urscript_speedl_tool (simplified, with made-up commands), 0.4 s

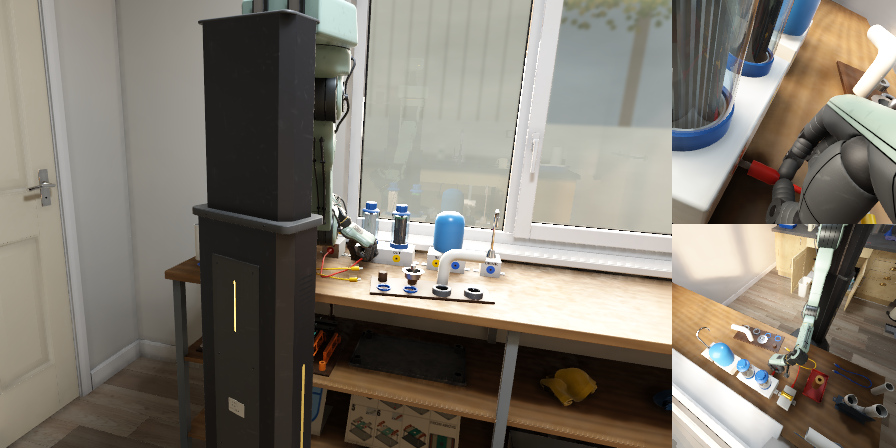R 126 523 1608, 7 98 20, 95 0 -32, 0, tips 23 44 129, 25 62 131, 9 55 75, -13 52 67. Base. Camera 542, 1 23 97, 100 -4 0

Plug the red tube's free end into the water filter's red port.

speedl(in_tool([0.009, -0.002, 0.002, 0.00, 0.00, 0.00]), a=5)
rq_move(255)
set_thumb([0.002, 0.012, -0.009])
set_index([0.002, -0.012, -0.010])
set_middle([0.000, 0.000, 0.000])
set_ring([0.000, 0.000, 0.000])
set_base([0.000, 0.000, 0.000])
